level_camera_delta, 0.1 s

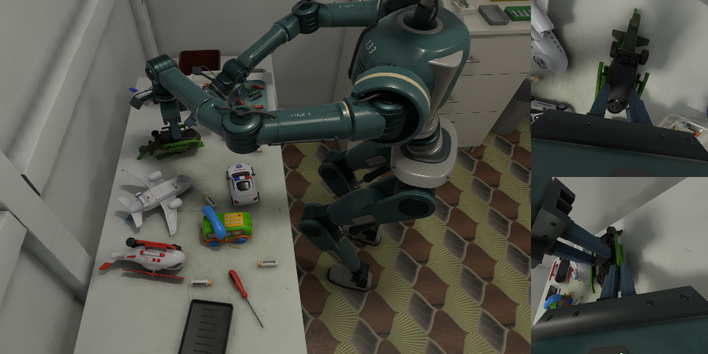R -233 788 831, -68 50 -53, -28 49 82, 6. L -263 773 782, -1 100 -3, -26 3 97, 33. Base. Camera 1614, 0 79 62, 100 0 0

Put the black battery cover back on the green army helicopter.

R500500500500500500494 L500504500500500500467 B500500500
